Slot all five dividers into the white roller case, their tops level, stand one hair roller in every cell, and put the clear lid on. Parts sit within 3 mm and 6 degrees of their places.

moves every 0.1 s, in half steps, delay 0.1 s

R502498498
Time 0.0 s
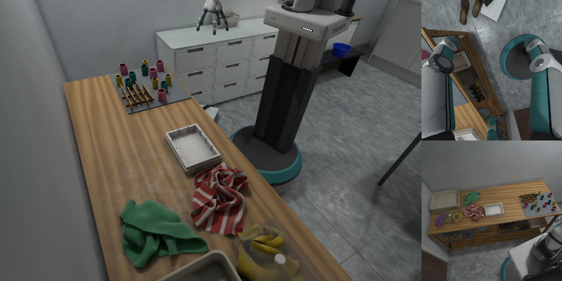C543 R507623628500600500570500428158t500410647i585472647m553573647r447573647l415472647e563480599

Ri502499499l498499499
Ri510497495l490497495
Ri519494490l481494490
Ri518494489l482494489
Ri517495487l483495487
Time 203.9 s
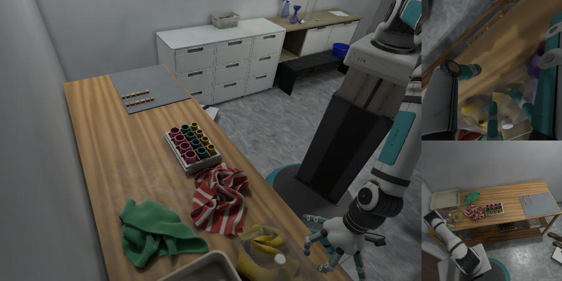C543 R590679326478597489413475456067t500459647i613463629m525533647r476535648l387463629e629537390

R543496526m499500500
R541496524
R537498523
R528498518
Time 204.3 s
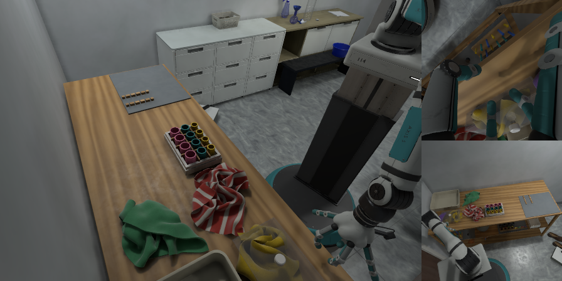C543 R599679331479597489413476456066t500459647i613463629m524533647r476533647l387463629e633532390

R519498512
R511494507
R503488504
R500474502
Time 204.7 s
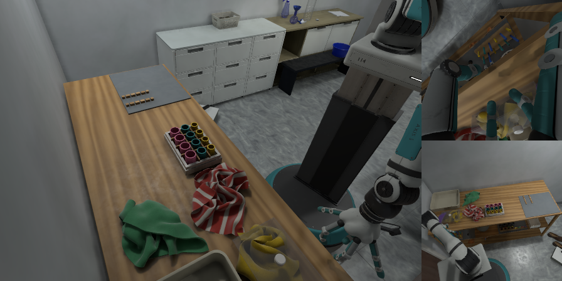C543 R603678333479597489413476456066t500459647i613463629m524533647r476533647l387463629e635529390

R500462502500502500500
R496452503498510498500
R483452504499522494500
R461466505497532492500
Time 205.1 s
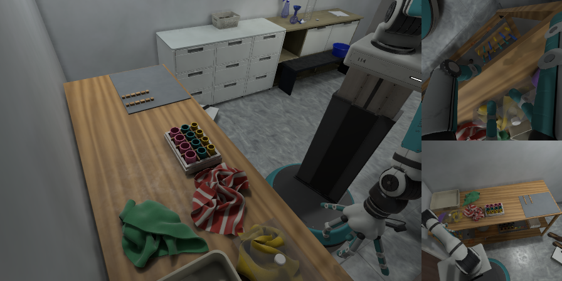C543 R603671333479597489412476459066t500459647i613463629m524533647r476533647l387463629e636524391

R440484508495538489500
R428496509495542489500
R428500509495540491500
R443502507495528495500
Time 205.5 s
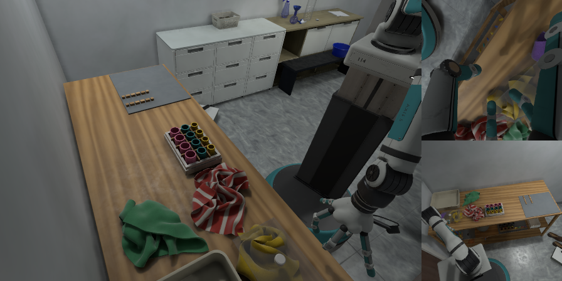C543 R592667334483598492403482485066t500459647i613463629m524533647r476533647l387463629e629524395

R459500505496514498500
R479500505
hold
hold
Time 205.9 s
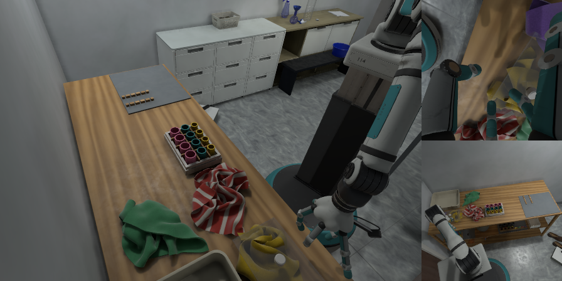C543 R582668335485599492401485499066t500459647i613463629m524533647r476533647l387463629e624527396

hold
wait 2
R502496502
hold
hold
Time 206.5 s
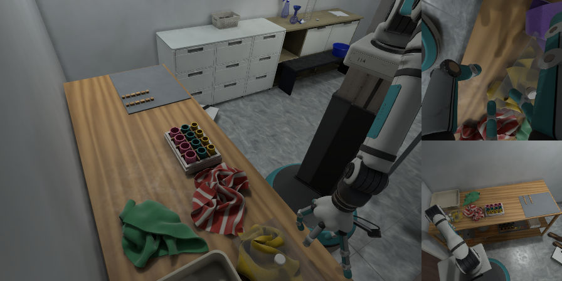C543 R583668335485598491401485499066t500459647i613463629m524533647r476533647l387463629e624526396

R500498502
hold
Ri502499498m503504500r502497501
Ri498501502m505506501
Ri494502506m505507501r505494498
Rm505507501r505494498
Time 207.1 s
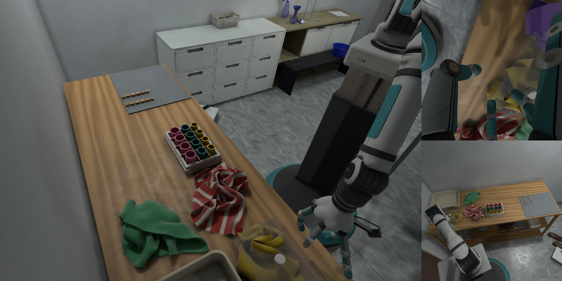C543 R583668335485598492401485499067t500459647i611464631m528538648r478530647l387463629e624526396

Ri493502506m505507501r505494498
Ri493502505m505507500r504494497
Ri493502505m505507500r504494497
Ri493503505m505507500r504494497
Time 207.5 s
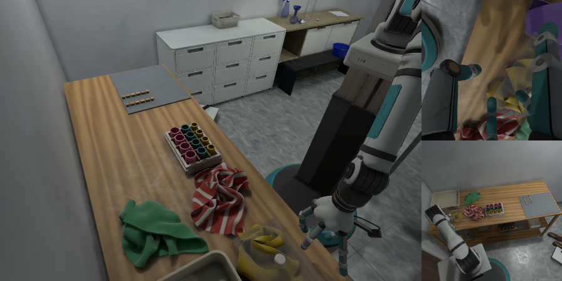C543 R583668335485598492401485499068t500459647i601467639m533545648r483523644l387463629e624526396

Ri493503505m505507500r504494497
Ri493503504m505507500r504494497
Ri492502504m505507499r504494496
Ri492502504m505507499r504495496
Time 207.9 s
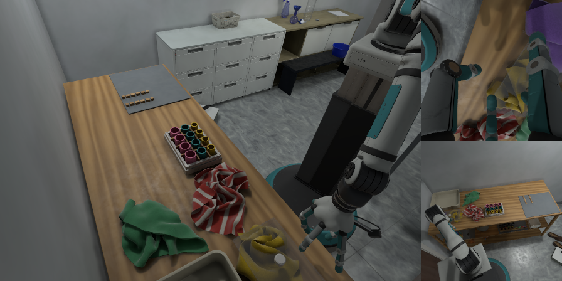C543 R583668335485598492401485499069t500459647i591471646m539554649r488516640l387463629e624526396

Ri492502504m505507499r504495496
Ri492503503m505507499r504495496
R500498502500502500500i492503503m505507498r504495496
Ri492503503m505507498r504495496
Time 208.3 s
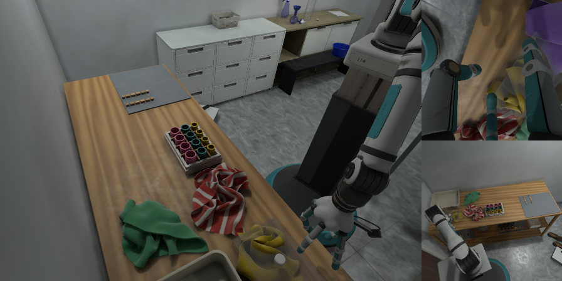C543 R583668335485598492401485499071t500459647i581474650m545562647r493510635l387463629e624526396

R502498502500502500500i492503503m505507498r504495496
R502498500502502500500i492503502m505507497r503495495
R502498500504504502500i492503502m505507497r503495495
R500498500504506502500i492502502m505507497r503495495
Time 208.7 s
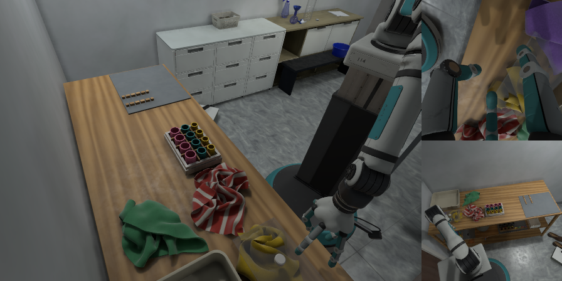C543 R583668334484599493401484500073t500459647i571477653m551570644r497504630l387463629e624527396

R500498500502506502500i492502502m505507497r503496495
R500498498502506502500i492502501m505506497r503496495
R502498498504508502500i492503501m505506496r503496495
R502500498506510501500i492503501m504506496r503496495
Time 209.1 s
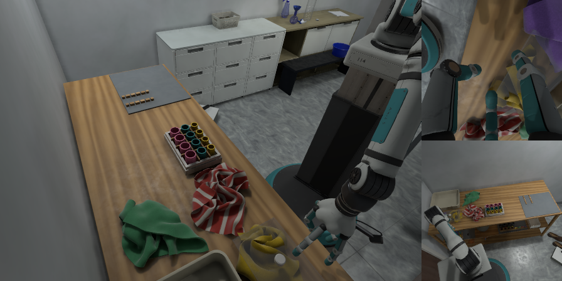C543 R583668333482598497402482506078t500459647i560480655m558579640r501498624l387463629e625529395

R502500498506508501500i492503501m504506496r503496495
R502498496506508503500i491503500m504506496r503496495
R502498496506510503500i491503500m504505496r503497494
R502498498506510503500i491503500m503504497r503497494
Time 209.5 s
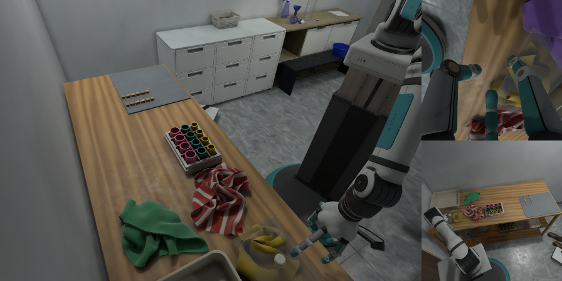C543 R583668332481598502402481511086t500459647i551483656m562585636r504494618l387463629e626531394

R500500498506508503500i492503500m502503498r502497494
R500498498504508502500i492503499r502497494
R502498496504510502500i492503499m501502499r502497494
R502500498506508503500i492502499m501502499r502497494
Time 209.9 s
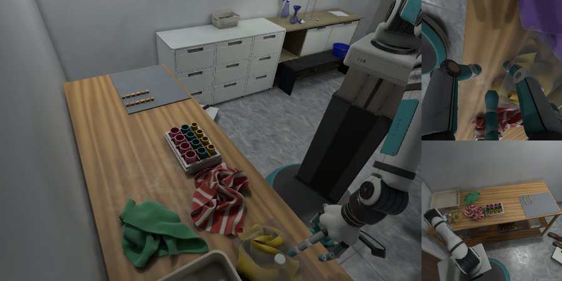C543 R583668332480598507404479517092t500459647i541487656m565589634r507491611l387463629e627534392

R502500498506508503500i492502499m502502499r502497494
R500498498504508502500i492502498m502502498r502497494
R500498498502506502500i492503498m502502498r502498494
R502498500502506502500i492503498m502503498r502498494
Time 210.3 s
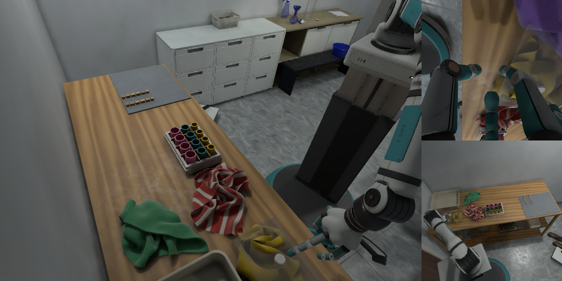C543 R584668331478597512405476522098t500459647i531490654m567592632r510487603l387463629e629537391

R500498500502504500500i492503498r501498494
R500498500502504500500i492502498m501502498r501498494
Ri492502497r501498495
Ri492502497r502498496
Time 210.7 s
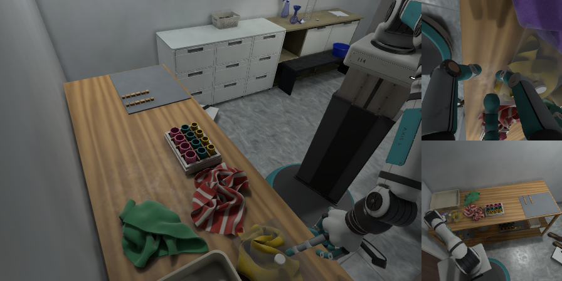C543 R584668330478597514406475524101t500459647i523493652m569594630r511485597l387463629e629539390

Ri492503497
Ri493503497r501499498
Ri493503496
Ri493502496
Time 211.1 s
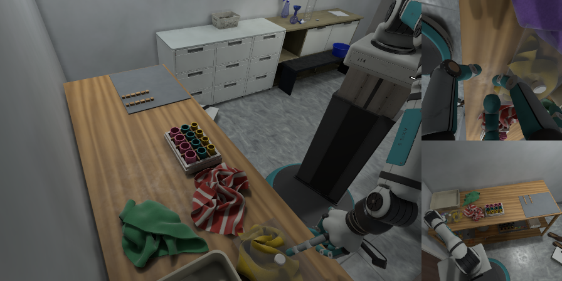C543 R584668330478597514406475524102t500459647i513496648m568593631r512483594l387463629e629539390

Ri493502496
Ri493502496
R501498504502500500500i493502496
Ri493502495
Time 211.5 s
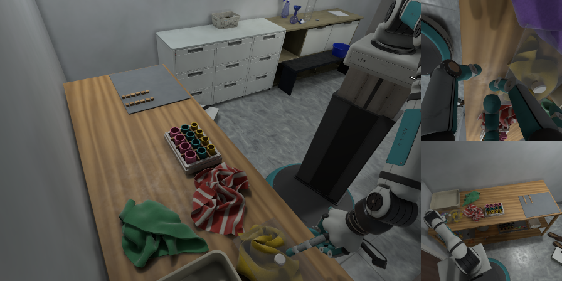C543 R584668330478597514406475524102t500459647i505498643m568593631r513483593l387463629e629539390

R500498502500500500500i493502495
R500498502i493502495
Ri494502495
Ri494502495
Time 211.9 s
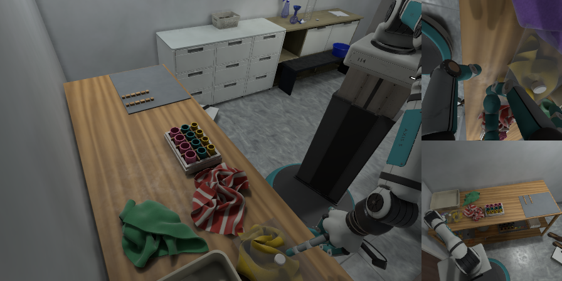C543 R584669330478596514406475524102t500459647i497501637m568593631r513483593l387463629e629539390

Ri494502495
Ri494502494
Ri494502494
Ri494502494
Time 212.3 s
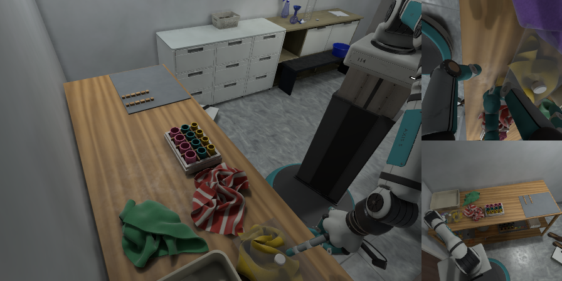C543 R584669330478596514406475524102t500459647i490503631m568593631r513483593l387463629e629539390

Ri495502494
Ri495502494
Ri495502494
Ri495502494
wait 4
R486506498
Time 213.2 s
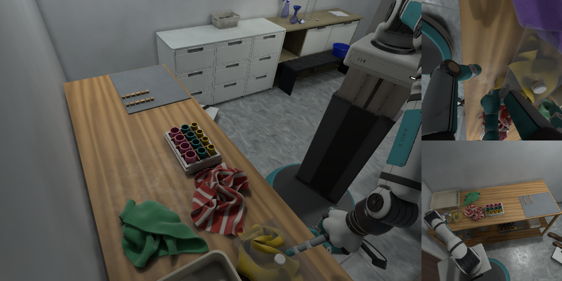C543 R584669330478596514406475524102t500459647i485505625m568593631r512483592l387463629e629539390

R469514492500500498500i496501495
R459522489501498496500
R459526489501498496500
R471532492500498498500i496502495
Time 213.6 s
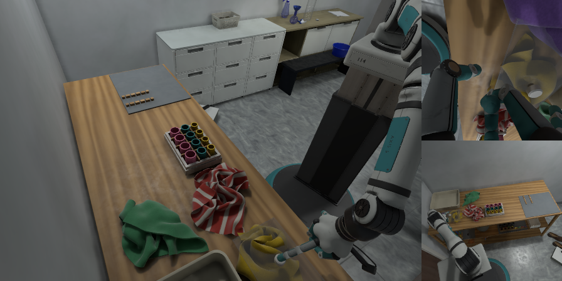C543 R577672328480597515406477523102t500459647i485504625m568593631r512483592l387463629e626547391

R480536495
R492530501500500500500
R498520502
R503508504
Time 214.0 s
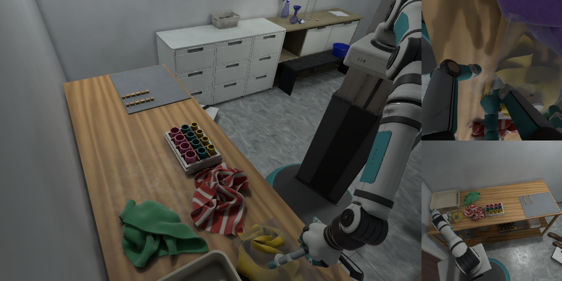C543 R574680327481597516405477523102t500459647i485505625m568593631r512483592l387463629e625561392

R509500507
R511496507
R511496507
R511498509
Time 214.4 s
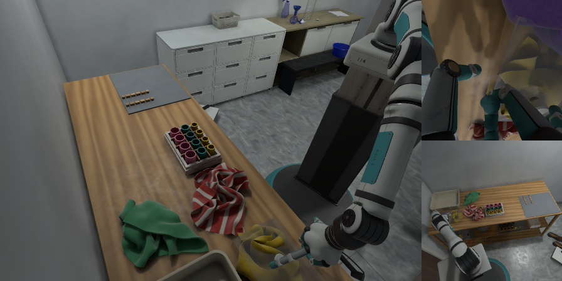C543 R576680328480597515405477523102t500459647i485505625m568593631r512483592l387463629e625558391

R509498509
R505496507
hold
hold
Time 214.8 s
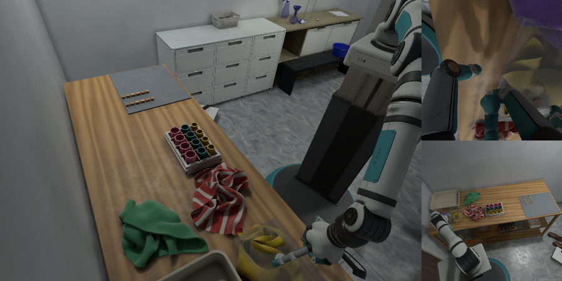C543 R577680329480597515405477523102t500459647i485505625m568593631r512483592l387463629e625556391

hold
R515498510
R528498518m501502499
R537498523
R539498525m501502499
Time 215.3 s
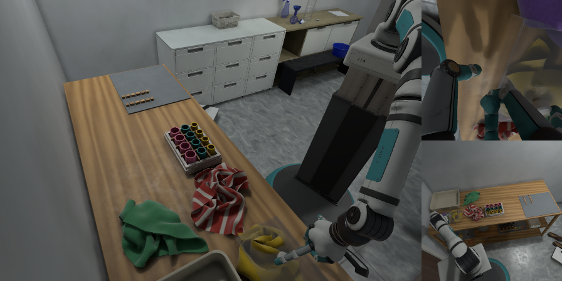C543 R580680330480597515405477523103t500459647i485505625m569594630r512483592l387463629e626553390

R541496525m499500500
R541496525m499500500
R541498525
R541498524m499498502
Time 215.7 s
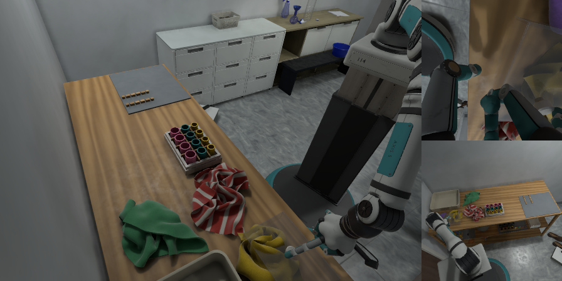C543 R588680335480597515405477523105t500459647i485505625m569597628r512483592l387463629e629545389

R541498524m500497502
R539498525m501497502
R537498525
R535500523m500498501
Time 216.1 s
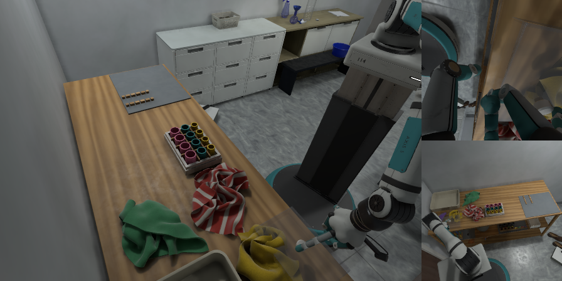C543 R597680340480597515405477523105t500459647i485505625m570596628r512483592l387463629e633539389

R526498517m499499501
R517498510m498500501
R505494505m496500502
R496488501m495501502
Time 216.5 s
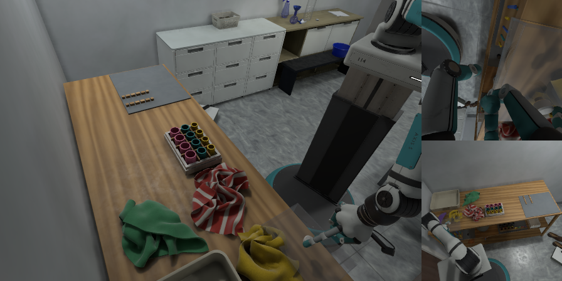C543 R603680343480597515405477523105t500459647i485505625m571596628r512483592l387463629e635536388

R490470499
R488454496m499499501
R487448494m502498500
R488454496
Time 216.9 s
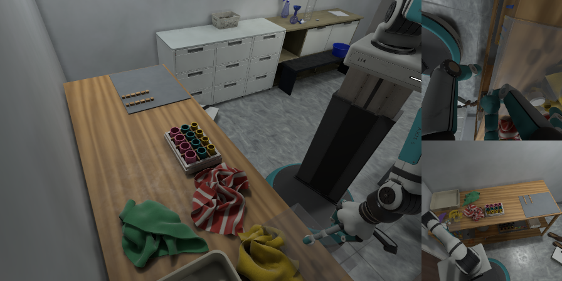C543 R601675342480597515405477523103t500459647i485505625m566596630r512483592l387463629e635532389

R492472499
hold
hold
R500498502
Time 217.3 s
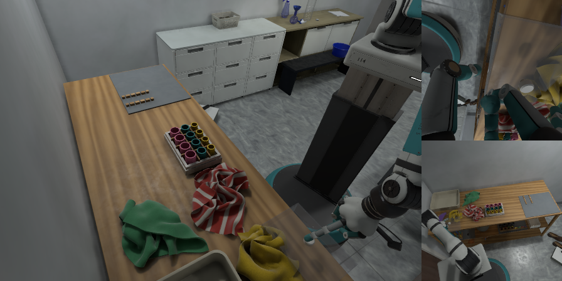C543 R600669341481597515405477523103t500459647i485505625m568595630r512483592l387463629e635528391

Rt500502500i515495514m486481515r494509524
R500496502t500505500i568478530m481474517r470542554
Rt500505500i619461507m482475514
R500496502t500505500i608465487m488483505
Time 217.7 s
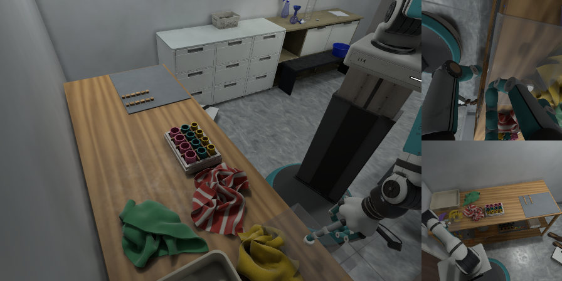C543 R599669341480597515405477523073t500462647i523493651m555576644r499502632l387463629e635528391

R498496502t500505500m492488501
R496494501498498500500t500505500m493490500
R494494501t500503500m494491500
R492496501498498500500m494491500
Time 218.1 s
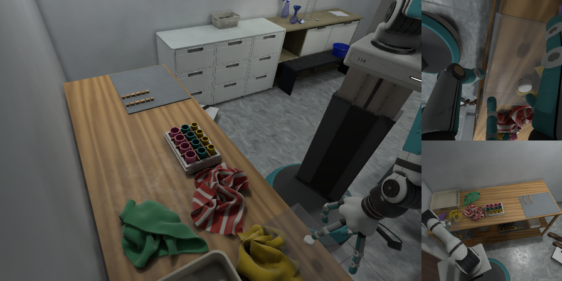C543 R599668341480597515405478522073t500469647i611464630m542558646r482524646l387463629e634527391

R490496499496496499500m493491500
R488496498496496499500m493491500
R486496498496496499500m493491500
R484496498496494499500m493491500
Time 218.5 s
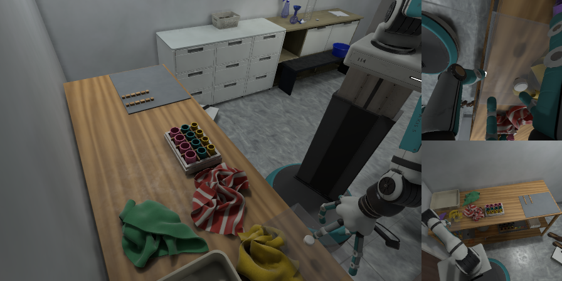C543 R597668340480597512405478520065t500469647i612464629m535548646r482525646l387463629e633527391

R482496496494494499500m493491500
R480496495494494499500m493490500
R478498497494494497500m493490500
R478498497494494497500m493490500
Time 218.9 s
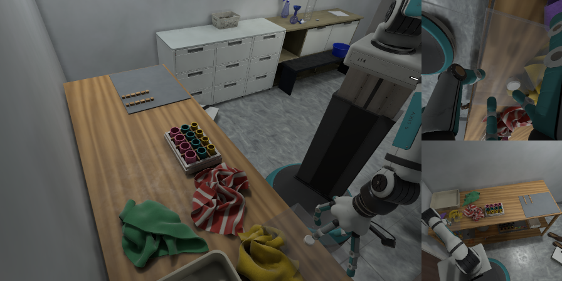C543 R593668339481598508404480517055t500469647i612464629m527537647r482525646l387463629e631527392

R478498495494492499500m493491500
R476498495492492499500t500502500m500500499r501499500
R476498495492494499500t500506498i499500501m499499499r503496499l503501502
R476498497494494499500t500499500i501500500m499498500r500501500l500501500
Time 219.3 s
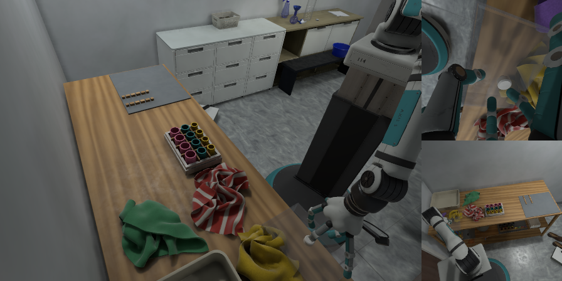C543 R588668337482598502402482513048t500470647i612464629m521530646r483524646l387463629e628527394

R478498495494492499500t500498501l499500499
R480498495494492499500t500497501m498497501r498502501
R482498498494494499500t500501500m500499500r499500500
R484500498496496499500t500499500m498498500r499500500
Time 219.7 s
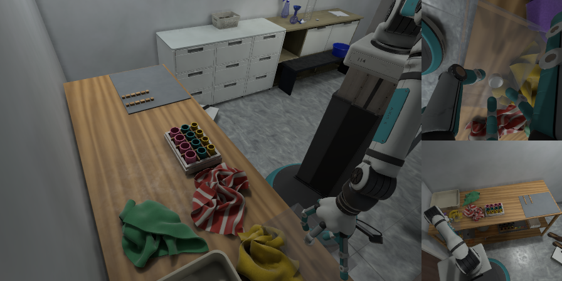C543 R583668335483598497402483508047t500469647i613463629m520527647r482525646l388464629e625528395

R488500498496496498500t500499500
R492500501t500499500
hold
R498498502
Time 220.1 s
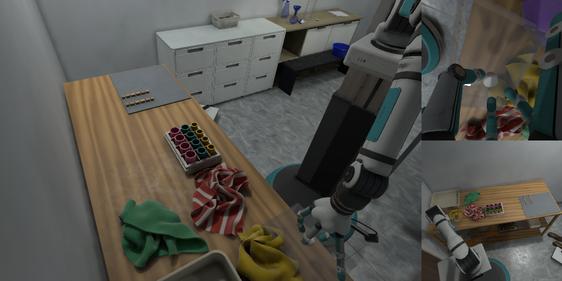C543 R581668335484599495401484506046t500469647i613463629m518526646r482525646l387464629e624529396

R500498502
hold
hold
R500510500506500501500t500502500m499499500r501499500
R502520498510500501500t500505500m497496500r503497500
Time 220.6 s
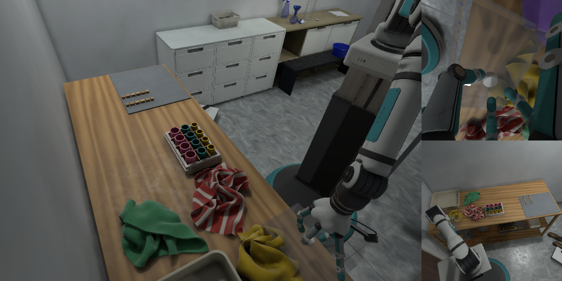C543 R580668334484599495401484506046t500469647i613463629m518525646r482525646l387464629e623529396

R502524498508500501500t500508500m495493500r505494500
R500520502t500510500m494491500r506492500
R499512504t500505500m497496500r503496500
Rt500505500m497495500r503496500
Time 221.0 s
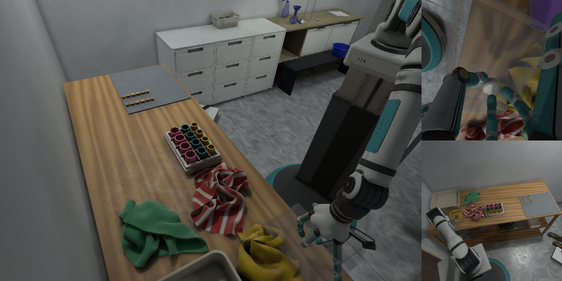C543 R581673334483599500402483505031t500477647i613463629m514520647r486520647l387464629e624535394

Rt500504498m497496498r502497498l500500501
Rt500513493i497501503m493490494r507491494l504501503
Rt500520488i494502506m489485489r511485490l506502505
R500496502t500518489i493502506r510486491l508503507
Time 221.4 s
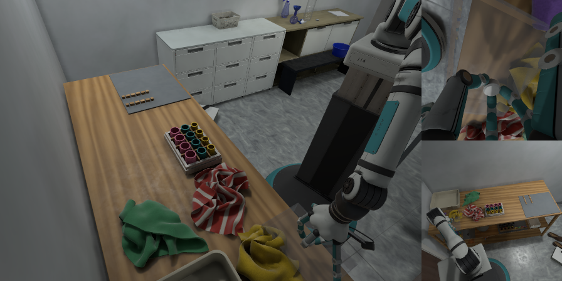C543 R581674334483599500402483505025t500481646i612464630m512517647r487517646l390464632e624536394

R499490504t500518489i493502506r511486491l505502504
R501484504t500519488i494502505m489485490r511485490l503501502
R513478510t500520488i494502505r512485490l502500501
R530476520
